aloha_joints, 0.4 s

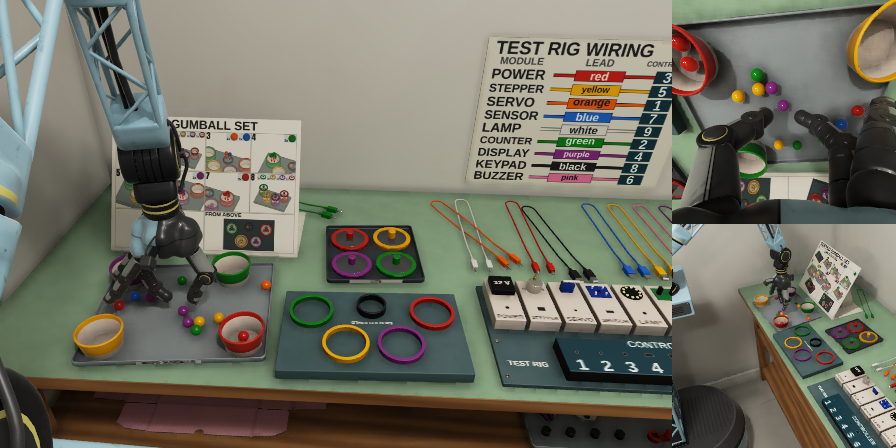R joints -7 45 4 113 -9 22 -72, 643 105 60, 0 0 -100, 0 100 0, 28, tips 0 -27 176, 30 116 165, 0 24 178, -30 124 157. Torso joints 590. Camera -47 -240 679, 84 7 -54, 9 -100 1
[-0.118, 0.792, 0.075, 1.979, -0.148, 0.377, -1.264, 0.18, 0.000, -0.027, 0.176, 0.030, 0.116, 0.165, 0.000, 0.024, 0.178, -0.030, 0.124, 0.157, 0.590]

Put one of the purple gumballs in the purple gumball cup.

[-0.114, 0.828, 0.076, 1.972, -0.169, 0.348, -1.282, 0.18, 0.000, -0.027, 0.175, 0.030, 0.123, 0.159, 0.000, 0.025, 0.178, -0.030, 0.124, 0.157, 0.590]
